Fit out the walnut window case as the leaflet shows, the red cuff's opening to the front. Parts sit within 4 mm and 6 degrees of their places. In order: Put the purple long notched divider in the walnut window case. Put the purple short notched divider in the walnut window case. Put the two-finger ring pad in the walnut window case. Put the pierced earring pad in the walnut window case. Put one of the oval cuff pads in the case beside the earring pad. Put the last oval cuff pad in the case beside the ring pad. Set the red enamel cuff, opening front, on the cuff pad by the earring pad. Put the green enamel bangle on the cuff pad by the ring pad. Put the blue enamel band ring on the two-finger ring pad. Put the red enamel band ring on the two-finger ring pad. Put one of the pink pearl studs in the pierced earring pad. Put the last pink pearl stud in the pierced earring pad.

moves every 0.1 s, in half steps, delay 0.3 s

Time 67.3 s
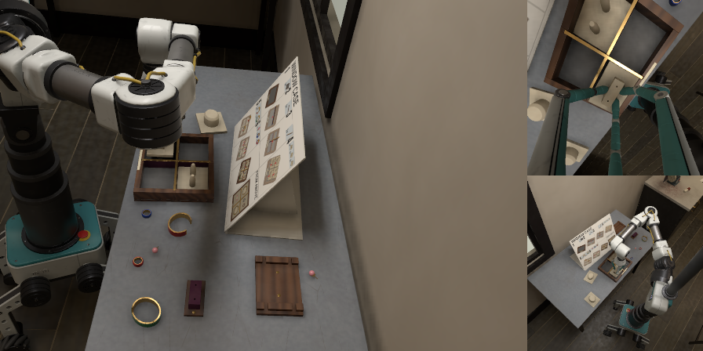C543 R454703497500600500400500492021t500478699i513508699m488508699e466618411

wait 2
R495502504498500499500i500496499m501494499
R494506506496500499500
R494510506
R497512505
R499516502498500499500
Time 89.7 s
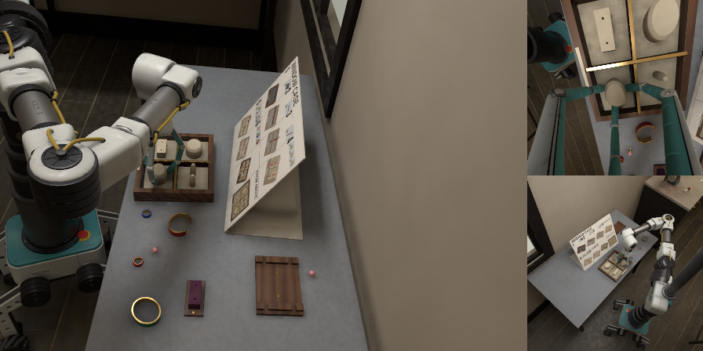C543 R457710470499600500582501443043t500472699i524514699m476514699e437634383

Rt500503499i495498499m505497498
Rt500501500i498499500m502499500
Rt500499500i501500500m499500500
Rt500499500i501501500m499501500
Rt500498500i502501500m498501500
Rt500498500i502501500m498501500
Rt500496500i503502500m497502500
Ri503502500m497502500
Rm497502500
Rt500499500
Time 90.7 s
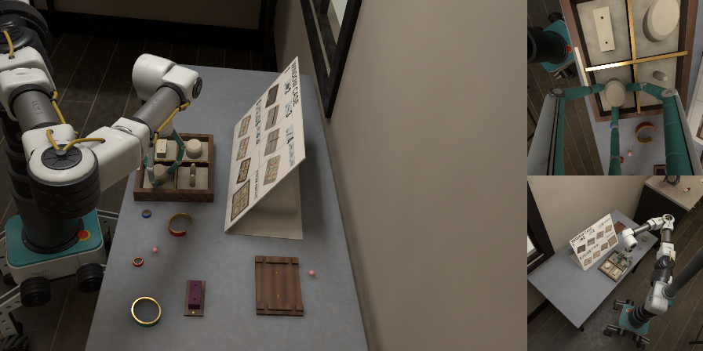C543 R457711469499600500582501443049t500469699i527515699m473515699e437634383

R497496501
R497488501
R498478499
R503462492500496500500
R511450479500492500500
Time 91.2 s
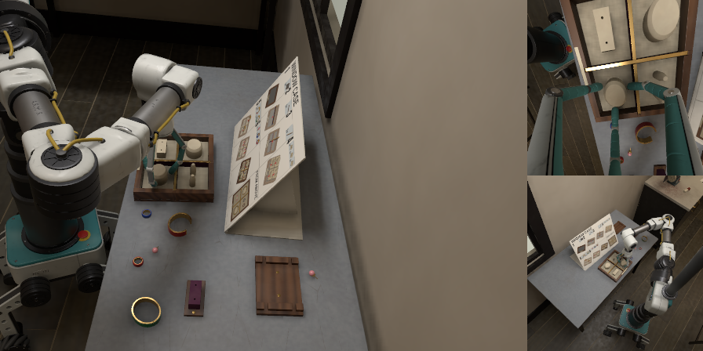C543 R457710469499600500582501443056t500466699i529517699m470517699e437634383

R526452453500484500500
R539462425500476500500
R551478404498470499500
R556488393498466499500
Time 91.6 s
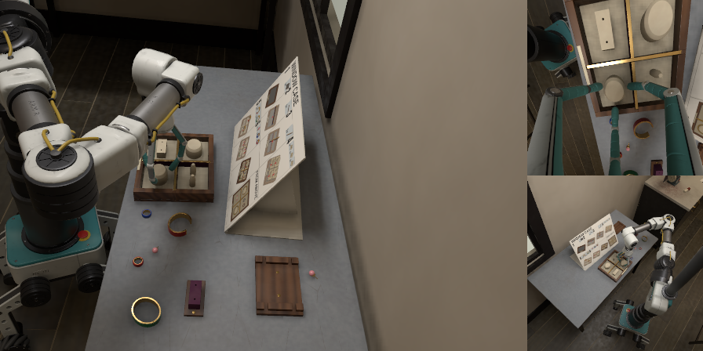C543 R458705467499600500584501445056t500466699i529517699m470517699e434634382

R556496393499466497500
R552502398499468497500
R546508411499472497500
R539514425498476499500
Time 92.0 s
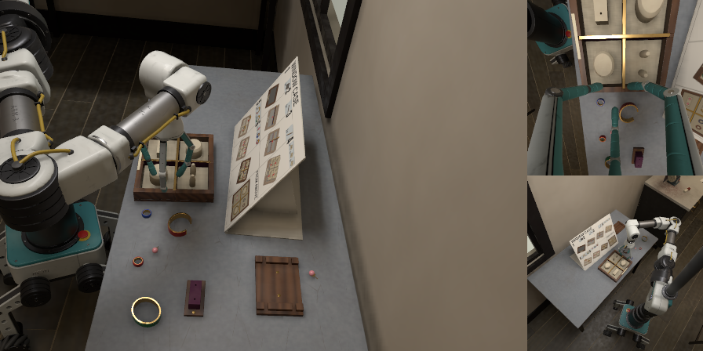C543 R468701450499600501592501462056t500466699i529517699m470517699e420636376

R527522448498482499500
R515528469498488499500
R504530486
R501526496
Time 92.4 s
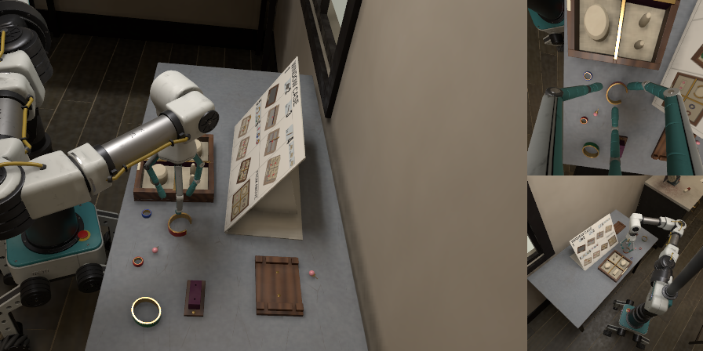C543 R475703438499600501597501474056t500466699i529517699m470517699e413637374

R500516500
R499506502
hold
hold
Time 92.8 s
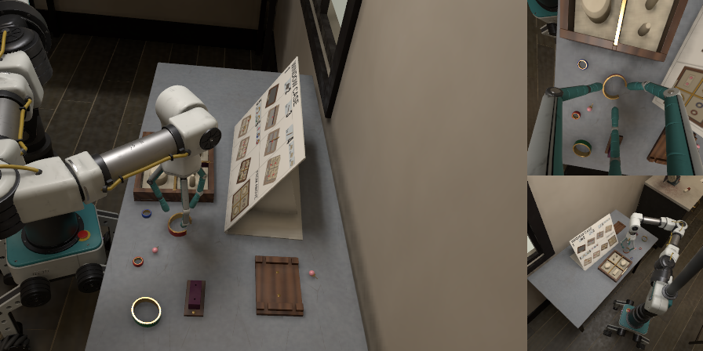C543 R476708435500600500597500478056t500466699i529517699m470517699e412637373

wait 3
R496506502500502500500t500494500i505503500m495503500
R496516502500504500500
R496526502
R496532502500504500500
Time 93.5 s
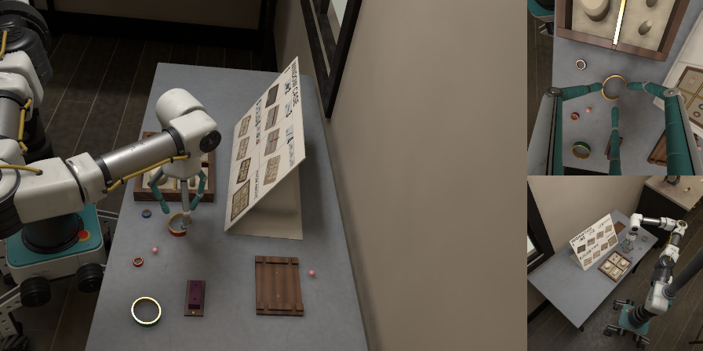C543 R476709435500600500597500477058t500464699i531517699m469518699e412637373

R496532502
R496528502
hold
hold
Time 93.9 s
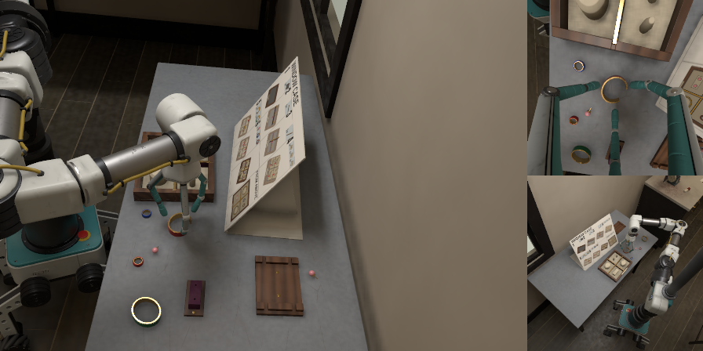C543 R476713435499600500597501476067t500460699i534519699m465520699e412637373

R499500502
hold
hold
hold
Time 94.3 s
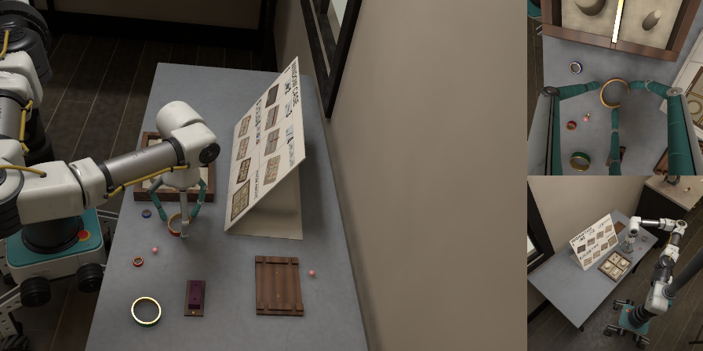C543 R476716435500600500597500475067t500460699i534519699m465520699e412637373

Rt500502500i498499500m502499500
Rt500504500i496498500m504498500
Rm504498500
Rt500504500i496498500m504498500
Rt500504500i496498500m504498500
Rt500500501i499500500m501500500
Rt500503500i495497499m506496499
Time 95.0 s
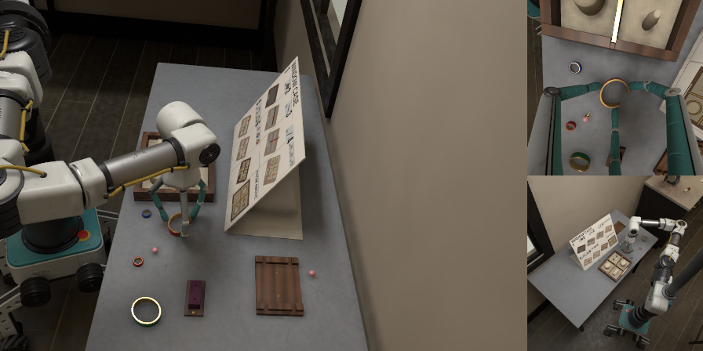C543 R476716435500600500597500475058t500464700i530518699m469518700e412637373

Rt500508498i489493497m511493497
R497496501
R497486501i490494498
R498472503498502499500m509494498
R498446511498512499500i491494498
R497428522500526500500
R497422541500548500500
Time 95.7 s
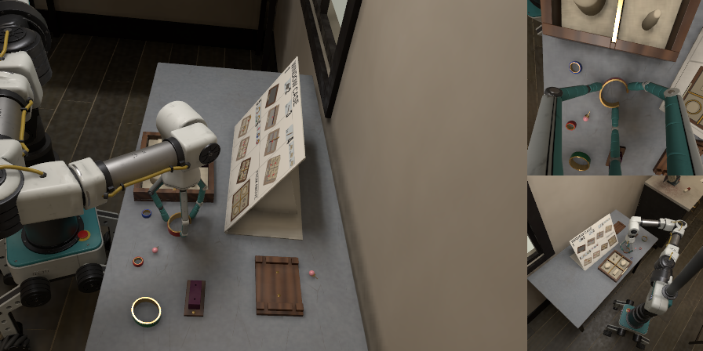C543 R476714435500600500597500474056t500465699i529517699m471517699e412637373

R498430558500570500500
R498446568500584500500
R499460574500590500500
R498472573500592500500
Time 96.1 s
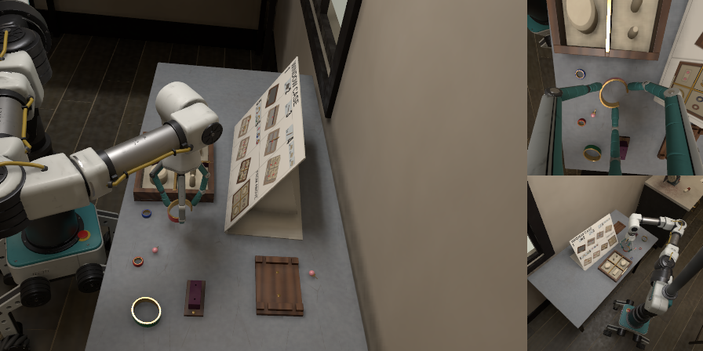C543 R476704440500600500589500454056t500465699i529517699m471517699e416636375

R497478574500592500500
R497484574500594500500
R497488574500594500500
R497492574500594500500
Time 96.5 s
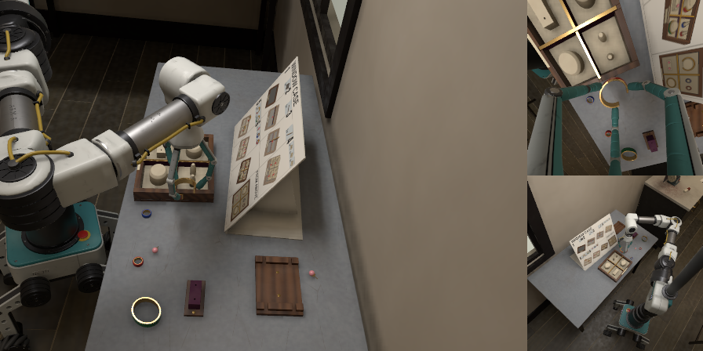C543 R476699452500600500556500417056t500465699i529517699m471517699e427634379

R498496573500594500500
R500496574501594498500e560488537
R500498574501594498500e559484538
R497496574501592498500
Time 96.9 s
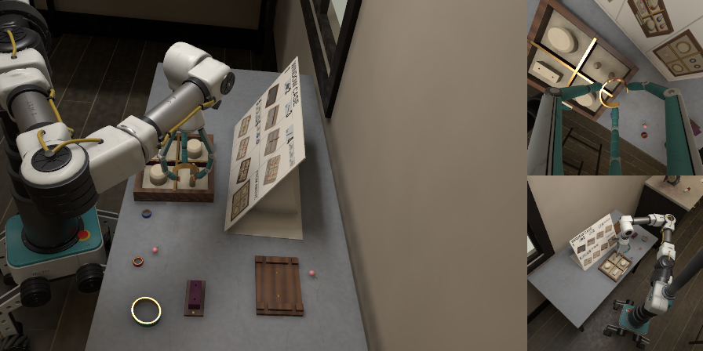C543 R476698464500600500507500400056t500465699i529517699m471517699e439633384

R497498574502592501500
R497496574502592501500i492493498m508493498
R498498573500594500500
R498498573500594500500
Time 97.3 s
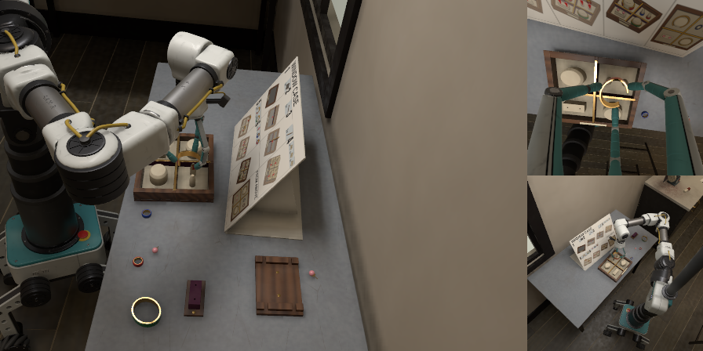C543 R476698475500600500457500410056t500465699i529517699m471517699e449630392

R497500574500594500500
R497500574500592500500e551488557
R499500571501590498500
R499504559501574498500
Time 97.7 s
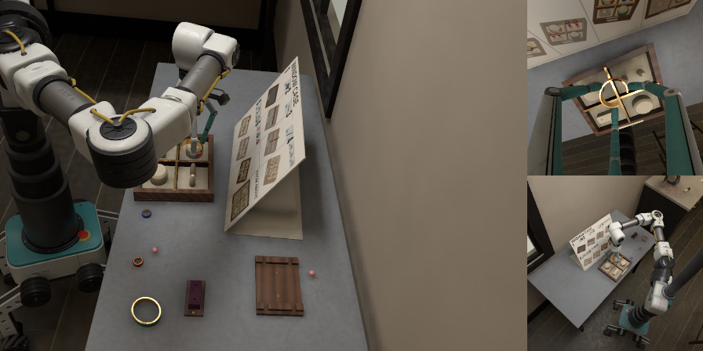C543 R476698489499600500414500449056t500465699i530516699m470517699e459629401

R498510544500558500500
R497516527500534500500
R496522514
R497516505
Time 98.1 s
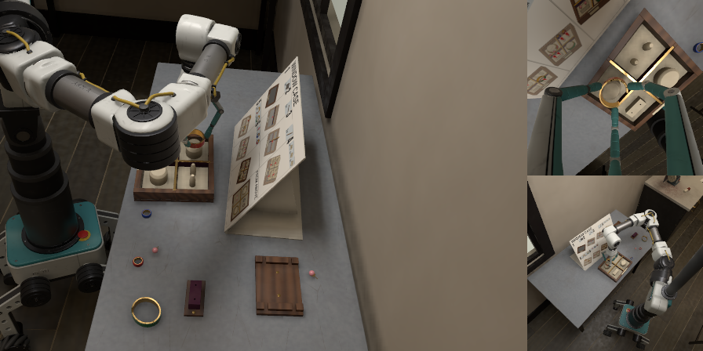C543 R476699498500600500401500487056t500465699i530516699m470517699e466627409

hold
R497500501
hold
hold
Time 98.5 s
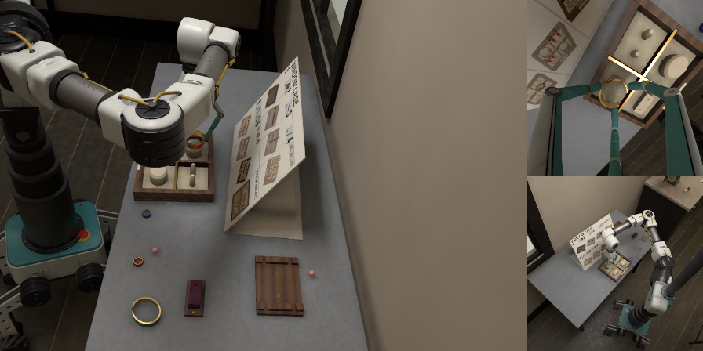C543 R476702499500600500400500491056t500465699i530516699m470517699e467628411

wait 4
R496502499500502500500
R496506499
R496510499498502499500
R496512499
R497514501
R497518501
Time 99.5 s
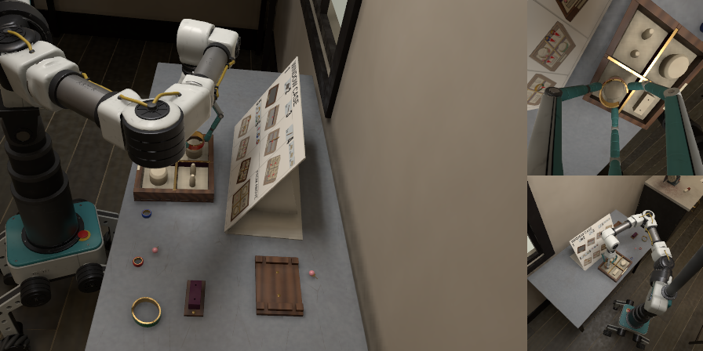C543 R476703499500600500400500492056t500465699i530516699m470517699e467629411

R497522501
R497526501
R496524502
R497520501
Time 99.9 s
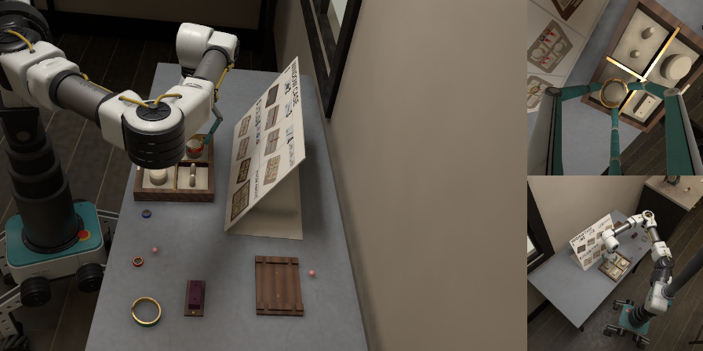C543 R476706498500600499400500492056t500465699i530516699m470517699e467630411

R497512501
hold
hold
hold
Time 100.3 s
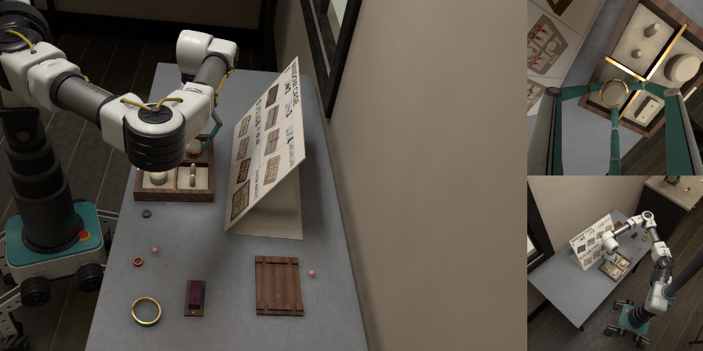C543 R476710498500600499400500492056t500465699i530516699m470517699e467631411

R498498503t500507499i494495499m506495499
Rt500502500i498498500m502498500
Rt500499500i501500500m499500500
Rt500499500i501501500m499501500
Rt500498500i502501500m498501500
hold
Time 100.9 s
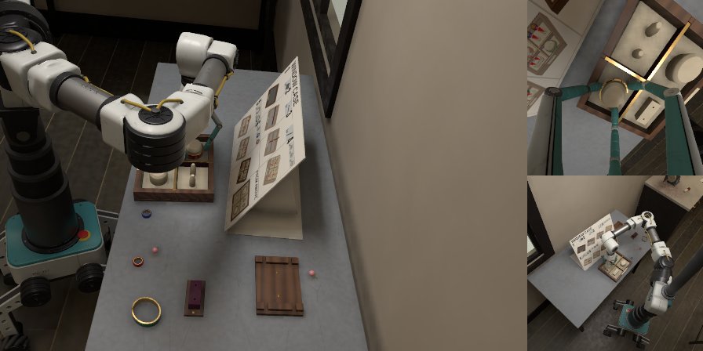C543 R476711498500600500400500492057t500464699i530517699m470517699e468632411

R497496501t500499500i502501500m498501500
R497488501
R497476498i501501500
R495460485
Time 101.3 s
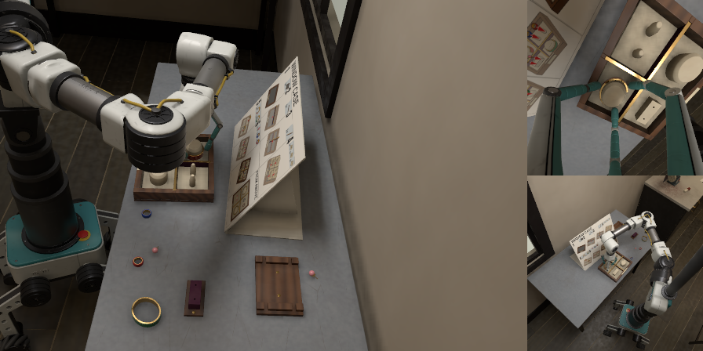C543 R476710498500600500400500492062t500462699i532518699m468518699e468632411

R494450465
R492454435
R489466407m500501500e423498414
R487480384500498500500e399506398
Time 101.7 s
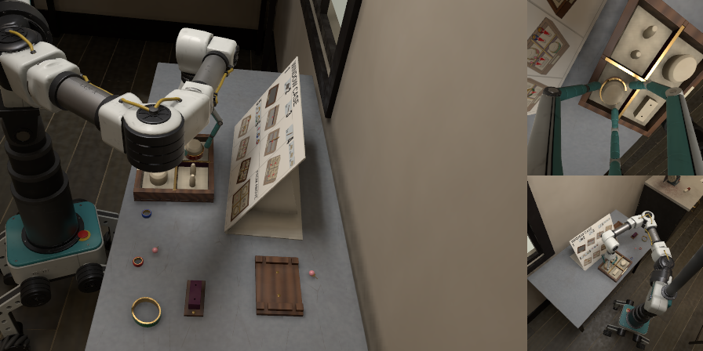C543 R476706496500600500400500492063t500462699i533519699m467519699e466630409

R485488373
R485494366
R486496361500498500500
R485496359499498502500
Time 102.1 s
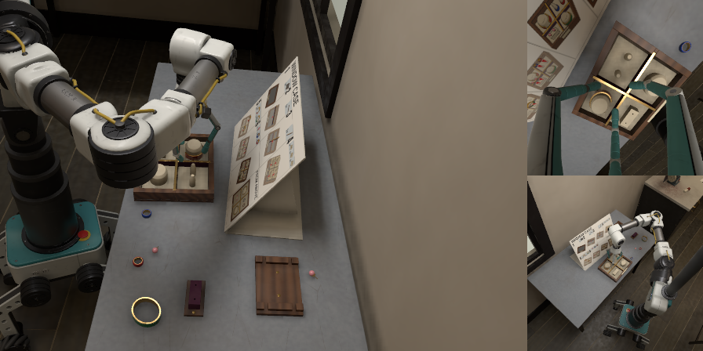C543 R474701477500600500400500492063t500462699i533519699m467519699e452630394

R486496357499496502500
R486498357
R486498357e356526449
R484498356498498499500e360530461
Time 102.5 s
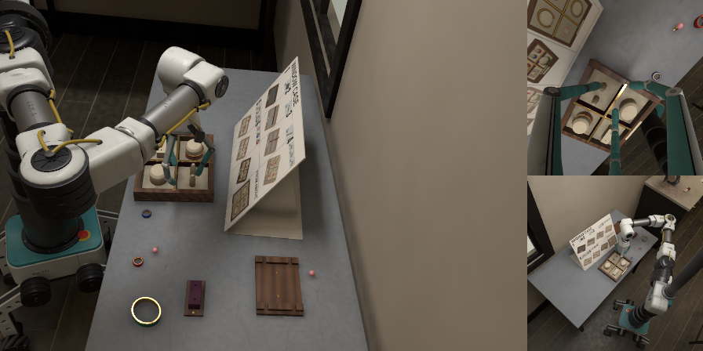C543 R473701457500600501400500490063t500462699i533519699m467519699e429634379

R483498358498498499500
R483498358
R483498358498498499500
R486498357e402514496
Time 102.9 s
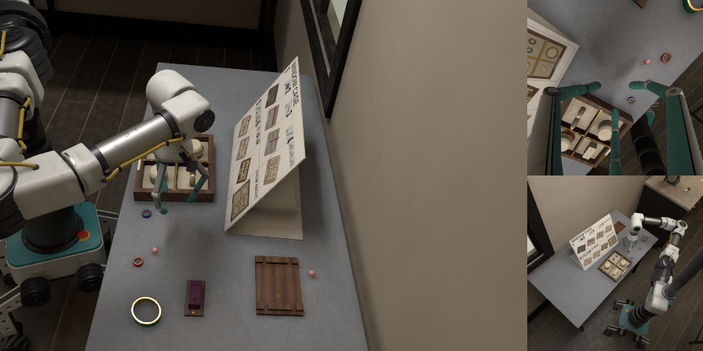C543 R471701433500600501401500489063t500462699i533519699m467519699e407638372

R485498359498496499500e412516500
R487498363e427514502
R486500369e440508504
R486502379499498502500e453502503
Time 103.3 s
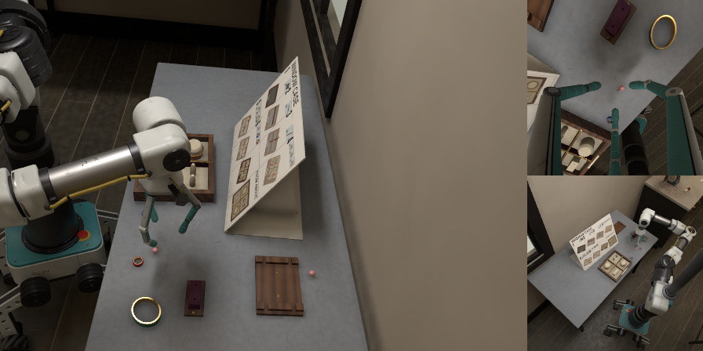C543 R469701407500600501401500487063t500462699i533519699m467519699e389641371

R487504389e465504503
R490508402
R492514418498498499500
R493520438
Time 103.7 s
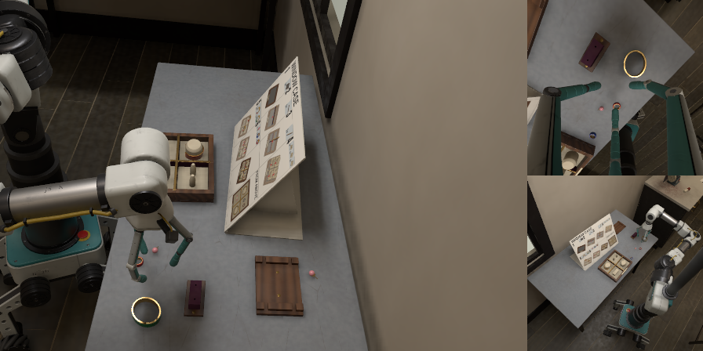C543 R467702387499600501401500486063t500462699i533519699m467519699e380642371

R493528460
R496530481
R497528493
hold
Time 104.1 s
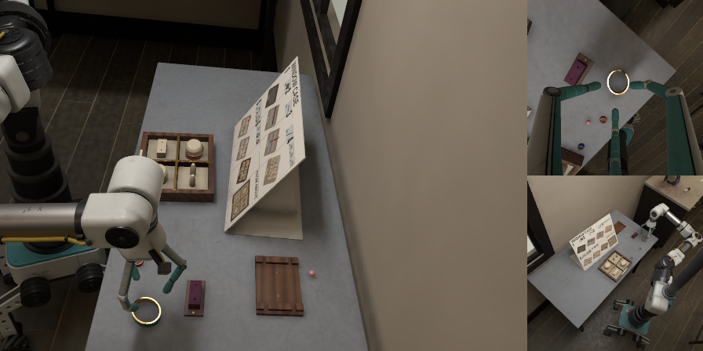C543 R466705378500600501401500486063t500462699i533519699m467519699e377642372

R499508502
hold
hold
hold
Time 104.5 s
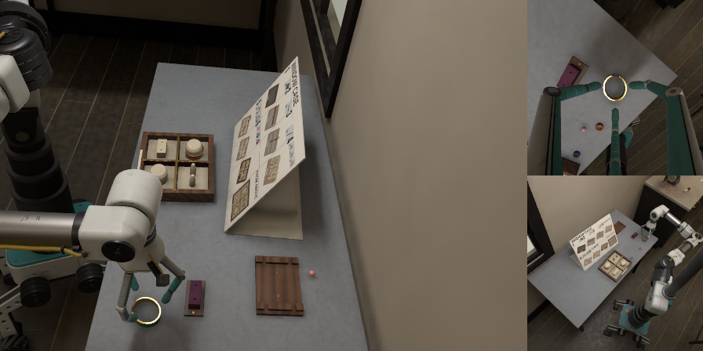C543 R466709376500600500401500486063t500462699i533519699m467519699e376642372

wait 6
R499504504t500498500i502501500m498501500
R498514503e504512501
R497526505
R498532503
R498532503
